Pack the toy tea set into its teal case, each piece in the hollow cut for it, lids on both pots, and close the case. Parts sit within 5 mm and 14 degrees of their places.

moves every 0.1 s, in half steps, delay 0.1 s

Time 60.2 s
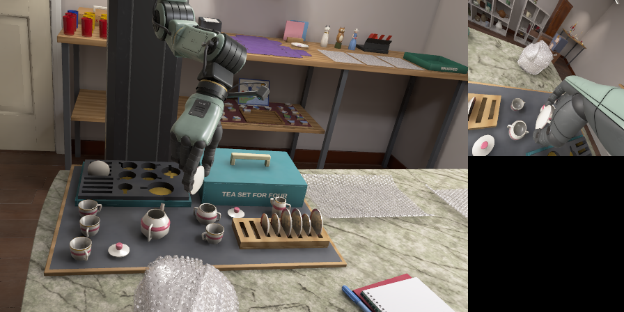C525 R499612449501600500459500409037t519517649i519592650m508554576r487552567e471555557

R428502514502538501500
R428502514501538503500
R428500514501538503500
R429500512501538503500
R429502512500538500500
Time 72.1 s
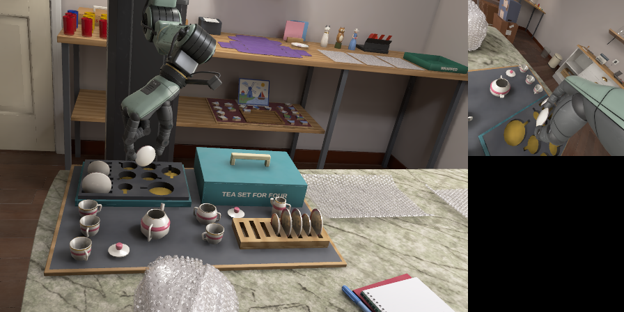C525 R468613473501600499419500441028t519524649i520587650m508554576r486551568e461562575

R418502531501538503500
R423508530501536503500
R433522529502532501500
R447534520501526503500
R465540512501516503500
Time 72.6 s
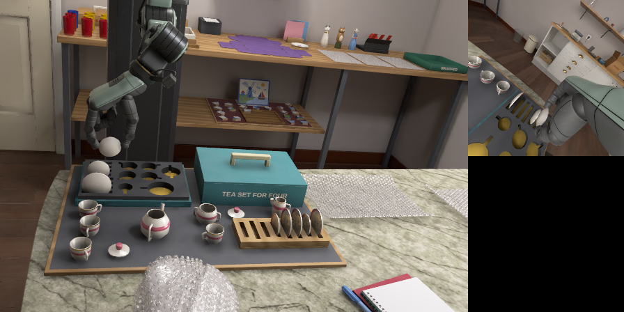C525 R445616482501600500403501474028t519524649i520587650m508554576r486551568e457562579

R484540507502508501500
R495532501
R500518500499500502500
R500506500
hold
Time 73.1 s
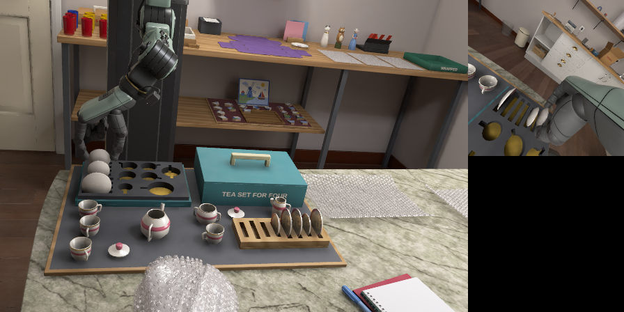C525 R442624483500600500402500480028t519524649i520587650m508554576r486551568e457562579

hold
R500504500498500499500
R500508500498502499500
R501512503498502499500
R501514503
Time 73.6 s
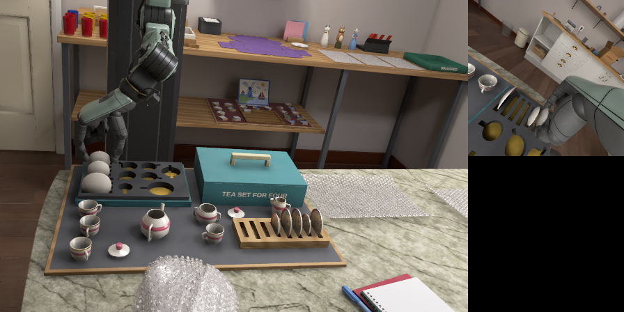C525 R442625483500600499402500481028t519524649i520587650m508554576r486551568e457562579

R501516503
R499516502
R499514502
R499508502
hold
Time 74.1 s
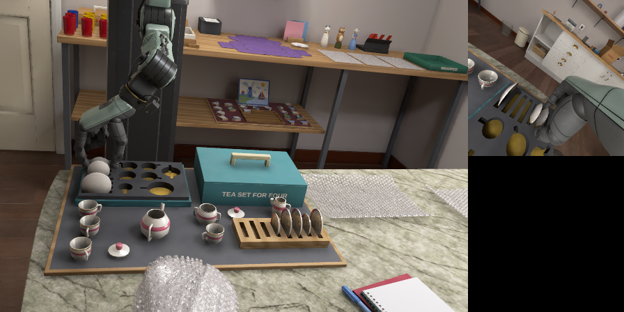C525 R442630484500600498402500481028t519524649i520587650m508554576r486551568e457562579

hold
R500502500
hold
Rt501508499i501492499
Rt500503500i500497500
Rt500499500i500501500
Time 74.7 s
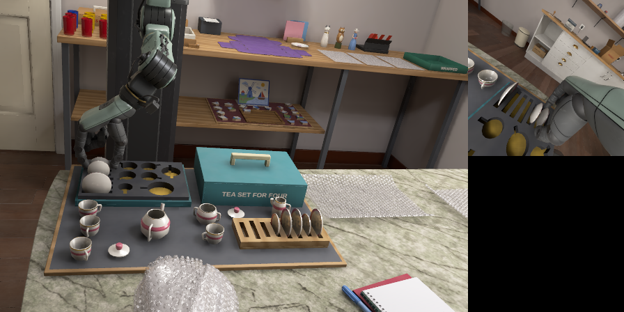C525 R442630484500600498402500481028t519524649i520587650m508554576r486551568e457562579

hold
Rt500499500i500501500
Rt500499500i500501500
Rt500497500i500503500
Rt500494500i500507500m500499504r500499503
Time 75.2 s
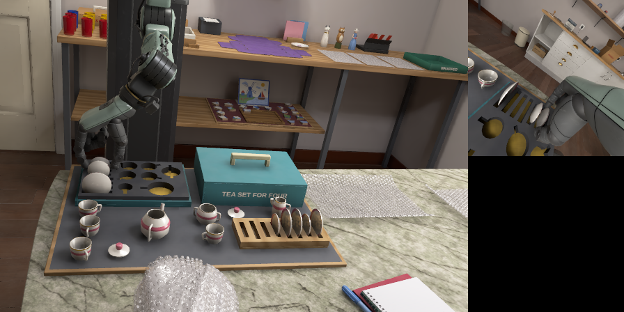C525 R442630484501600499402500481031t519522649i519589650m508554576r486551568e457562579

Rt500495500i500505500m500500507r500498507
Rt500498500m500500507r500497508
Rt501500500m500500507r500498508
Rm500499506
R500498500m500499505r500500503
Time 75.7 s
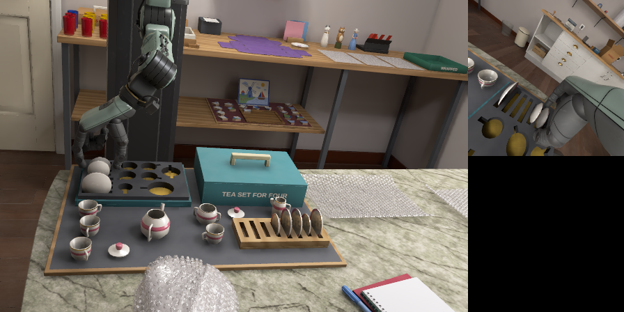C525 R442630484500600498402500481038t519517649i519595650m508553584r487548576e457562579

R500490500
R503478499
R509464496500496500500
R517452494500492500500
R538446485500482500500
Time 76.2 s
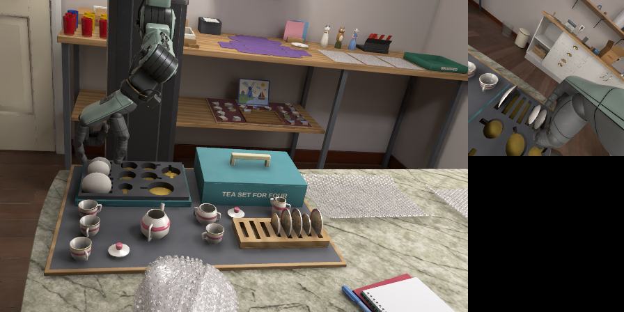C525 R443625484501600498402500479038t520517649i519595650m508552589r487548579e457562580

R559448478502474501500
R574460471500468500500
R582472469500464500500
R585486468501462498500
R586496466501462498500
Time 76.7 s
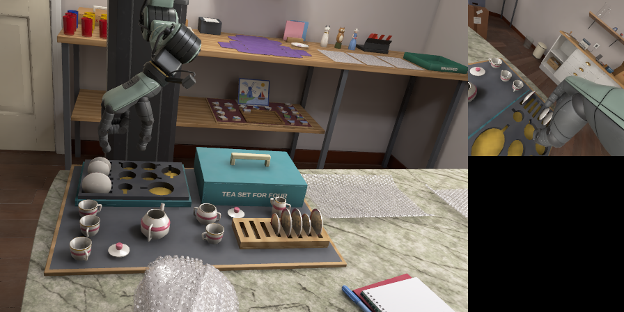C525 R460613477500600499411499455038t520517649i519595650m508552589r487548579e459562578

R585500468501462498500
R586500466499462497500
R585502468498462499500
R585502468498462499500
R585500468499462497500
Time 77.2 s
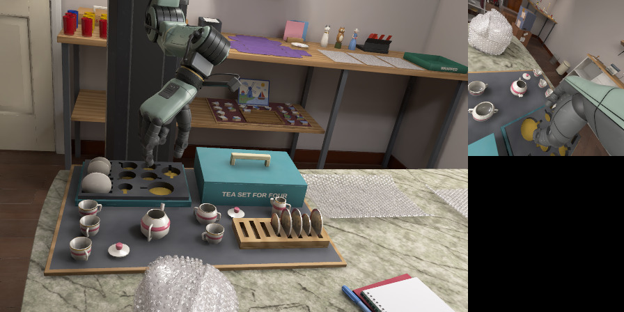C525 R486612467500600499436500423038t520517649i519595650m508552589r487548579e465560571

R586500466499462497500
R588502467501462498500
R585500468501464498500
R585500468499462497500
R586500466499462497500
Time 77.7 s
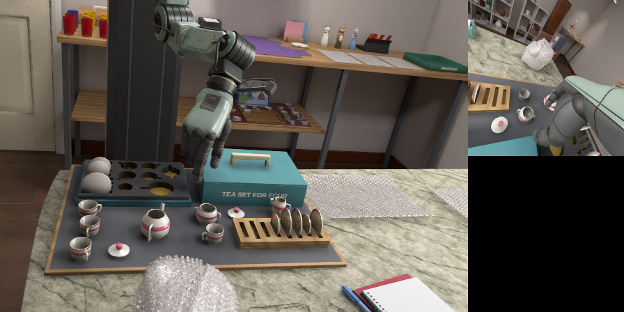C525 R508612459500600500464501407038t520517649i519595650m508552589r487548579e471558563

R586500466499462497500
R583500467499462497500
R583502467499462497500
R582506469499464497500
R571516472498468499500
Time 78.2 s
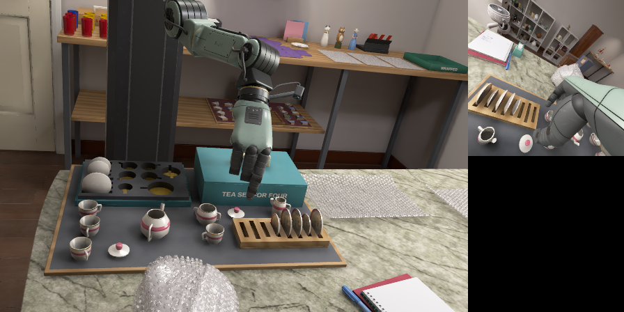C525 R532613450501600501500501400038t520517649i519595650m508552589r487548579e480551552

R557526477498474499500
R536528486499484497500
R516522493499494497500
R504512498
hold
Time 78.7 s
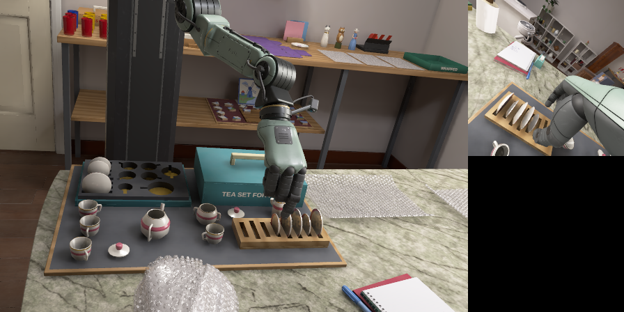C525 R545619445500600501520500402038t520517649i519595650m508552589r487548579e487544543

hold
hold
R500508500
R500516500
R498524499500498500500
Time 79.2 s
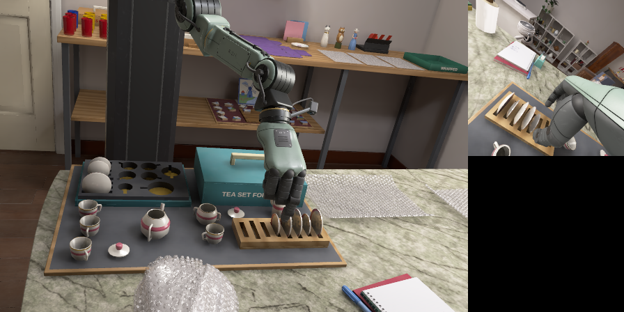C525 R545621445501600500520500402038t520517649i519595650m508552589r487548579e488544543

R498530499
R500536500
R500534500
R500526500
R499516502
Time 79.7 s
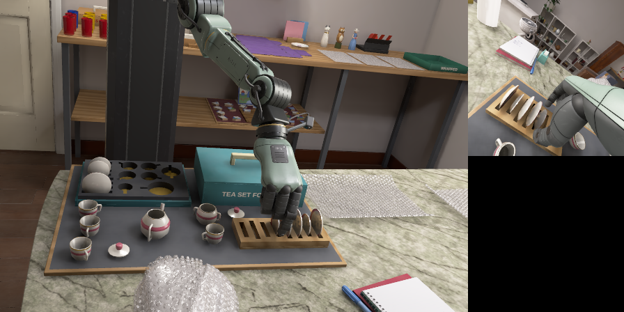C525 R545629445501600500521500402038t520517649i519595650m508552589r487548579e489542540

R499508502
hold
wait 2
Rt500504500i500496500
Rt500505500i500495500
Rt500505500i500494500
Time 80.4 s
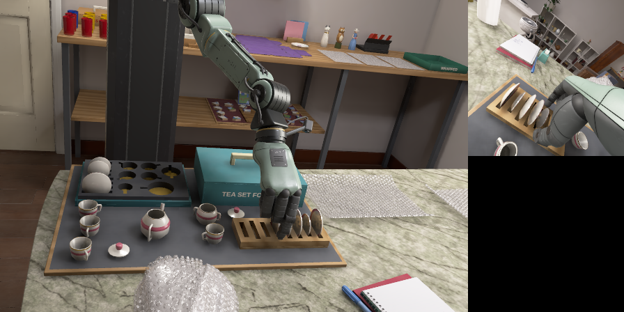C525 R545630445501600500521500402035t520519649i519593650m508552589r487548579e490541540

Rt500504500i500494500
Rt499504500i500494500
Rt500499500i500498500
Rt500503499i500496499
Rt501507499i501492499m500500497r500501497
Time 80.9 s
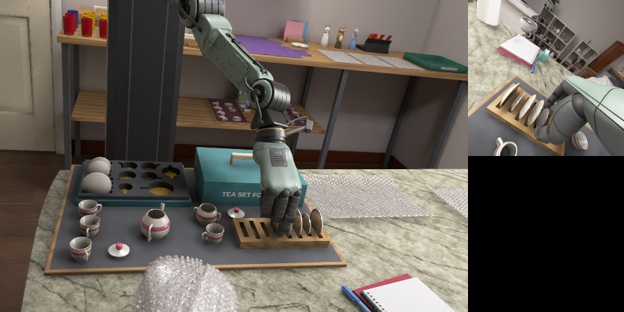C525 R545630445501600500521500402029t519522649i519588650m508552589r487548579e489541540

Rt501511498i501490498m500500496r500500496
Rm500500496
R500496500t501512498i502489498m500500496r500500497
R500486500m500500496r500500497
R496470502501502498500t501511499m500500496r500500497
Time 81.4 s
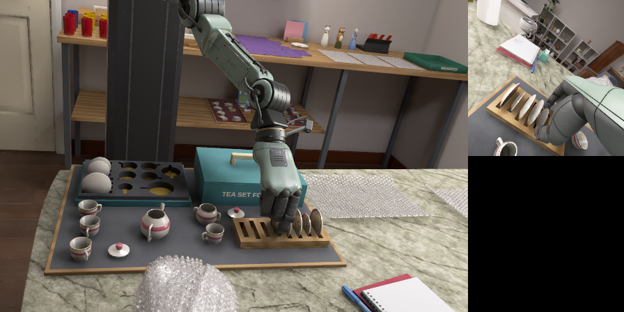C525 R545630445501600500521500402027t520523648i520586650m508552584r487548575e489542540

R488456505501506498500i501489498m500500496r500501497
R474448508500510500500m500500496r500501497
R459446516499516502500
R446448522502524501500m500501497r500501497
R430456529502530501500
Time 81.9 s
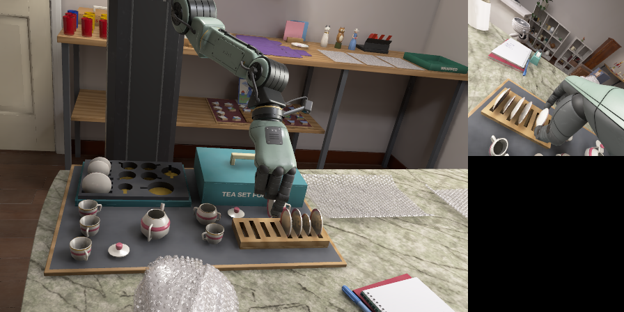C525 R540618447502600500513500401027t520523649i520586650m508552578r486549570e484548548

R419464532501534503500
R416480535502538501500m500501499r500502499
R414492534502538501500
R413498536501538503500
R413500536501538503500
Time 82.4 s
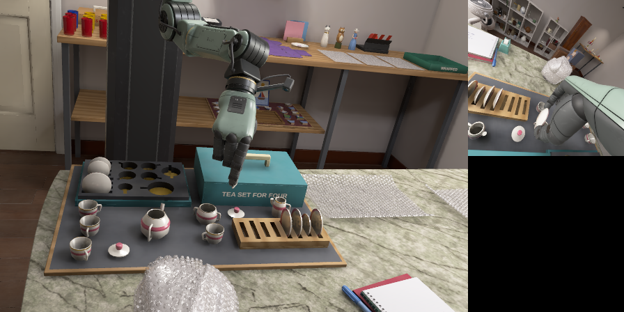C525 R518610456502600500480500402028t520523649i519586650m508554575r486552567e474556560

R413502536501538503500
R414502534501538503500
R414502534502538501500
R414502534502538501500
R414502534501538503500
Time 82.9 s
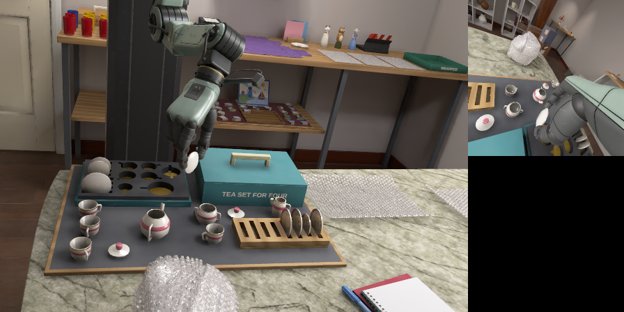C525 R492609467502600499444501417028t520523649i519586650m508554575r486552567e465561572

R413502536501538503500
R413502536501538503500
R413500536501538503500
R414500534502538501500
R414504534502538501500
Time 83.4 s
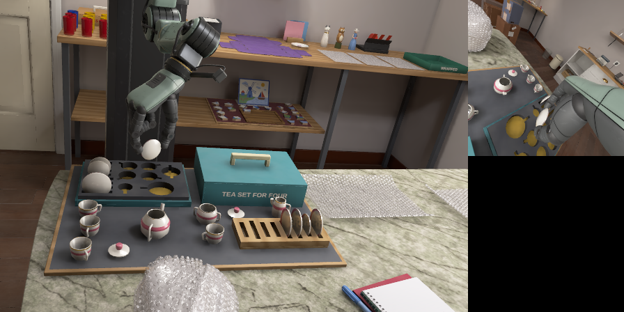C525 R468609477501600499418500443028t520523649i519586650m508554575r486552567e459562579

R414508534501536503500
R416514535501536503500
R425528531502534501500
R438542524502528501500
R458550517501518503500
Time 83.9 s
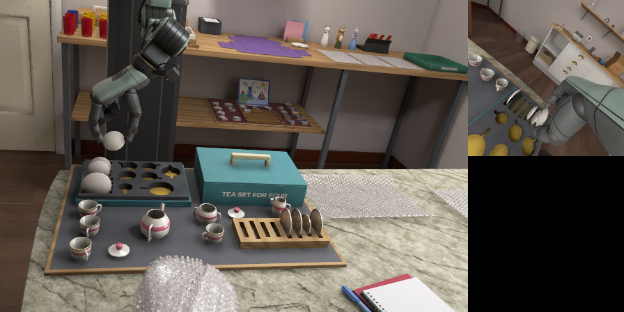C525 R446614486501600500404501473028t520523649i519586650m508554575r486552567e456563583

R476548509501510503500
R491536504
R498522499
R500510500
hold
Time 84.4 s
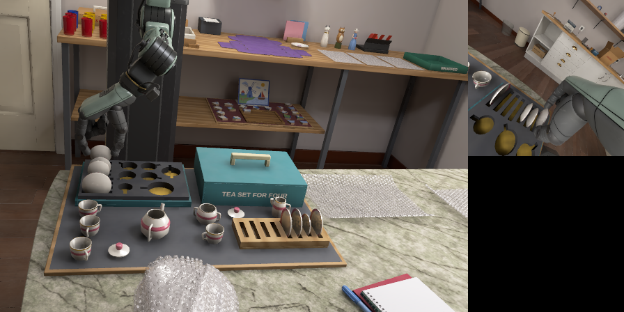C525 R441624488500600500402500479028t520523649i519586650m508554575r486552567e456563583

hold
R500500500
R501504498
R501508498497502501500
R499510502
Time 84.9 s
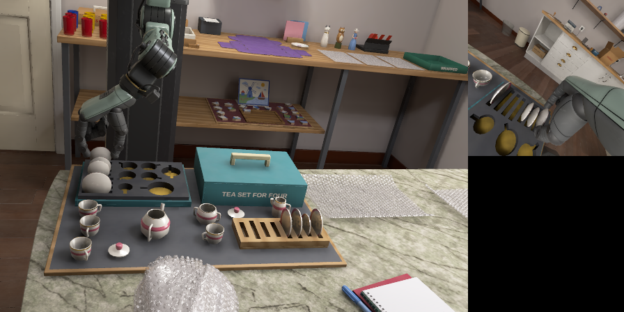C525 R441625488500600499402500480028t520523649i519586650m508554575r486552567e456563583

R500514504
R501516503
R499516502
R499512502
R500508500
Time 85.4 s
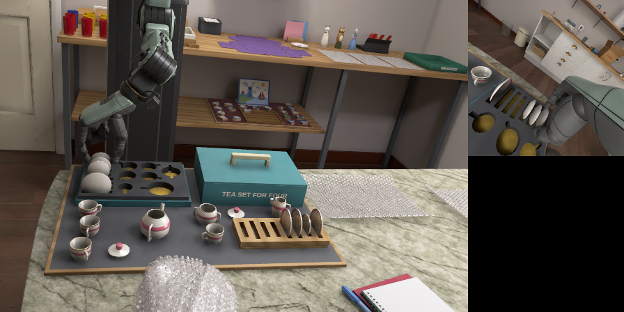C525 R441629489500600499402500480028t520523649i519586650m508554575r486552567e456563584

hold
hold
hold
hold
Ri501490498
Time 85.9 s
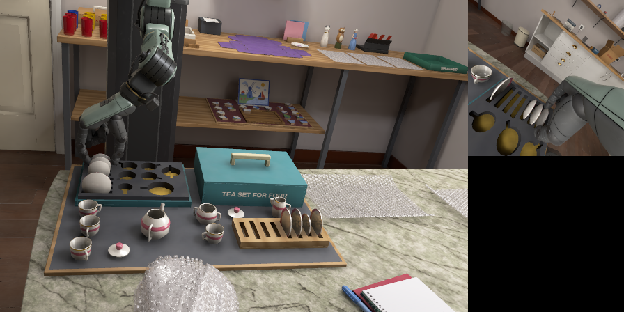C525 R441629489500600499402500480028t520523649i519586650m508554575r486552567e456563584

Rt500505499i500495499
Rt500499500i500500501
Ri500501500
Rt500499500
Rt500499500i500501499
Rt500498500i500501500
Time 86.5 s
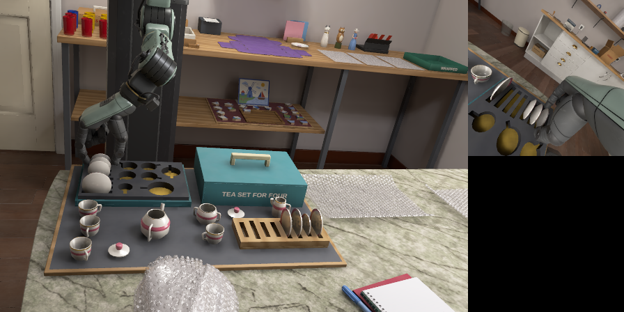C525 R441629489500600499402500480031t519521649i519588650m508554575r486552567e456563584

Rt500495500i500506500m500500501r500499501
Rt500492500i500509500m500499506r500498506
Rt500491500i500511500m500497509r500497508
Rm500498509r500497508
Rt500497500m500500507r500499506
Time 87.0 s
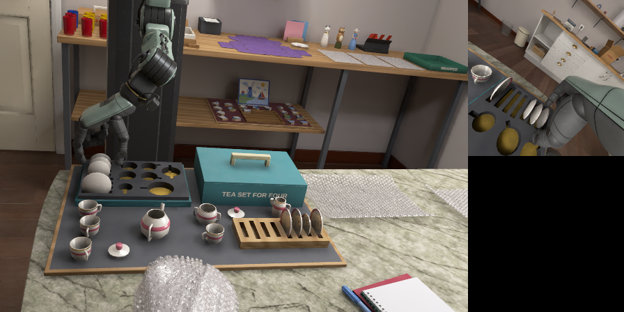C525 R441630489500600499402500480045t519512649i519600650m508552584r487549575e456563584

Rm500501505r500500504
hold
hold
R500496500r500500501
R500490500
R502480501
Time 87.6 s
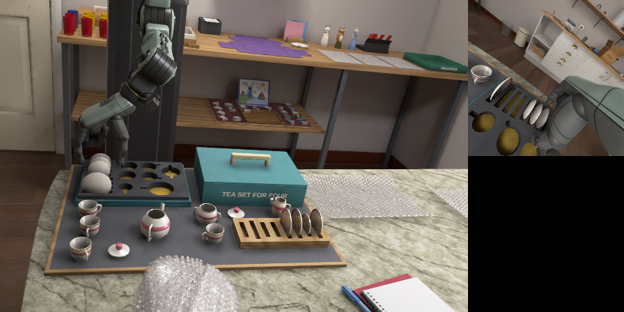C525 R441629488500600499402500480047t519511649i519601650m508553589r487549579e456563584

R504470500500498500500m500500501
R512458495500494500500
R524448491500490500500
R538440485500486500500
R551436479501480498500
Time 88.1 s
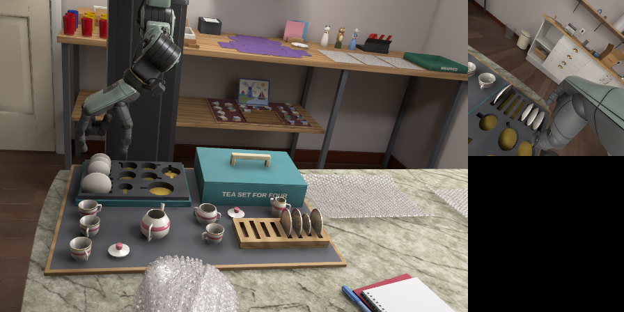C525 R444619488500600499403500476047t519511649i519601650m508552590r487549580e456563585

R558436475503476499500
R560436476502474501500
R553438480500478500500
R541444484501484498500
R527454490501488498500
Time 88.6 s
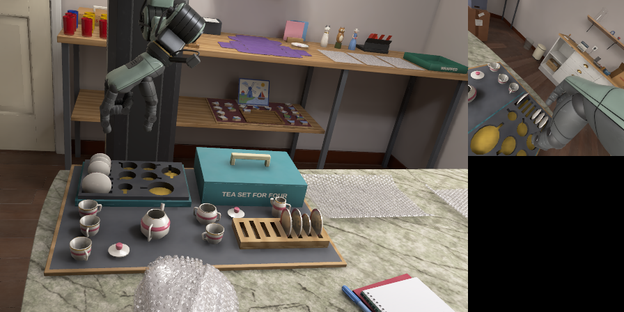C525 R459601482500600499410499456047t519511649i519601650m508553590r487549580e459562580

R513466494
R505478499
hold
hold
hold
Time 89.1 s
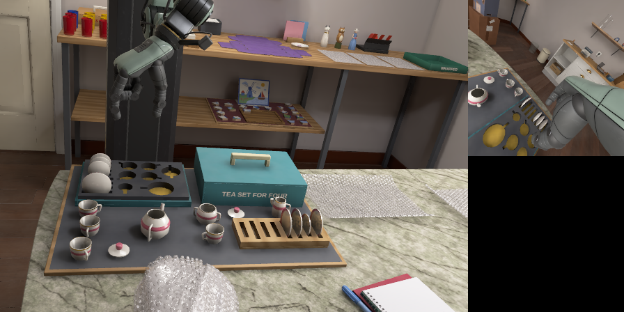C525 R463593480500600500413500451047t519511649i519601650m508553590r487549580e460562577

R498504499
R498518499e499518502
R500534500e499536502
R500546500e499544502
R501552498e498542503
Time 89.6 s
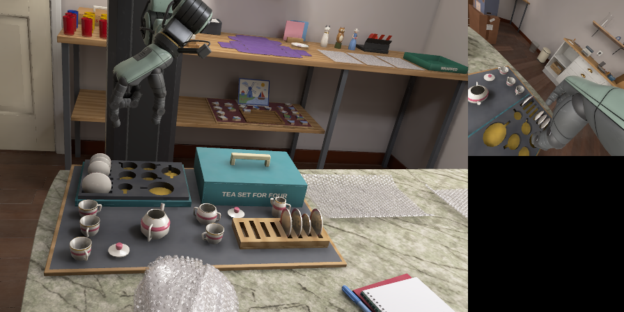C525 R463599480501600500413500451047t519511649i519601650m508553590r487549580e460566577

R500544500e499540502
R500538500e499540502
R500538500e499540502
R500536500e499540502
R500524500e501538498
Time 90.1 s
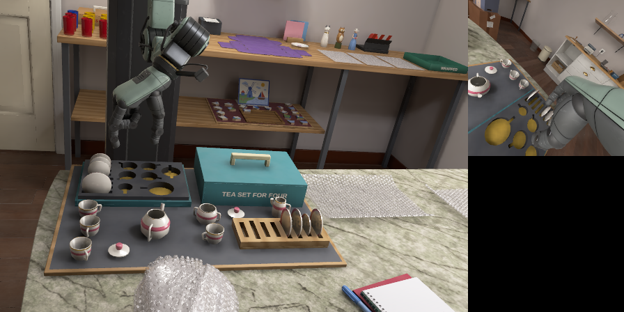C525 R463611480501600499413500451047t519511649i519601650m508553590r487549580e460577577

hold
R500500500
hold
hold
hold
R505492499500496500500
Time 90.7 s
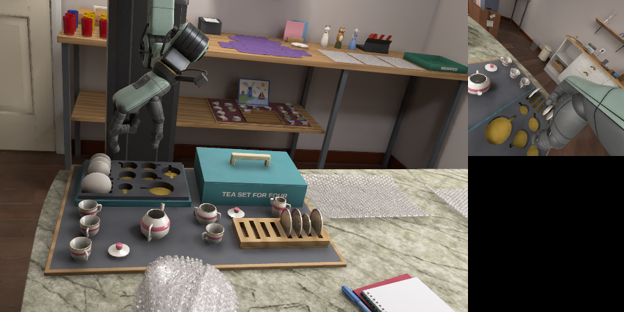C525 R463613480500600500413500451047t519511649i519601650m508552590r487549580e460582576

R515482495500494500500
R533472487500486500500
R554468478500478500500
R573478473500470500500
R588488467500464500500
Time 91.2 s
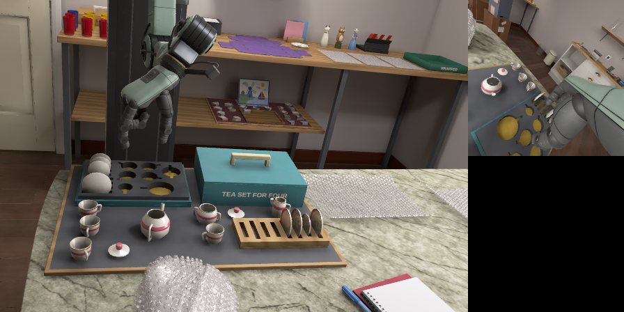C525 R472607476500600499420500439047t519511649i519601650m508553590r487549580e464581572

R591496465500462500500
R591498465501462498500
R591500465501462498500
R591500465498462499500
R592500463498462499500
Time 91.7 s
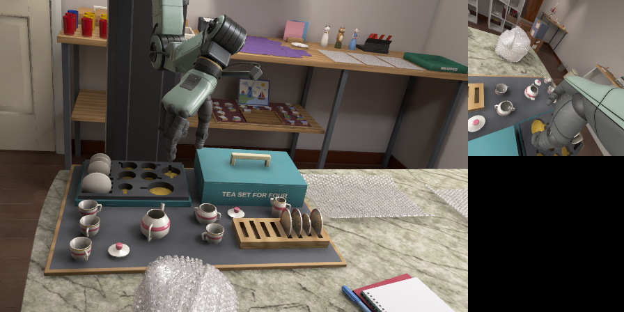C525 R498606466500600500447500415047t519511649i519601650m508553590r487549580e471578564

R591500465499462497500
R591500465499462497500
R592502463499462497500
R592502463499462497500
R591504465498462499500
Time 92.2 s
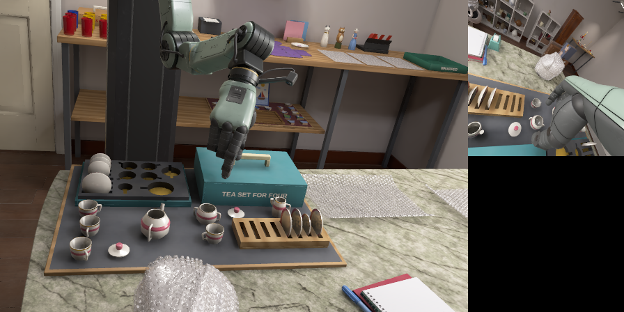C525 R524606456500600501481501402047t519511649i519601650m508553590r487549580e480572554

R591518465498462499500
R589532465499464497500
R577542470499468497500
R562544476499474497500
R538538485499484497500
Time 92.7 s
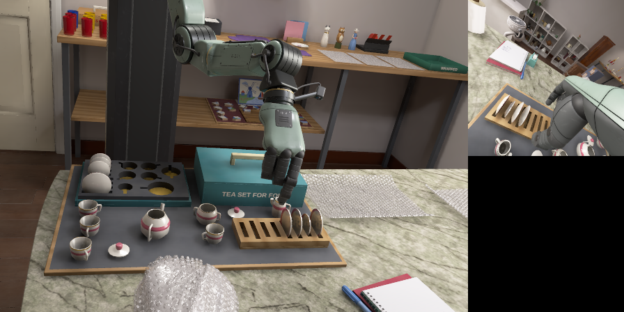C525 R547614447499600501515501401047t519511649i519601650m508553590r487549580e489564545

R517526494499492497500
R505514499
hold
R498502499498500499500
hold
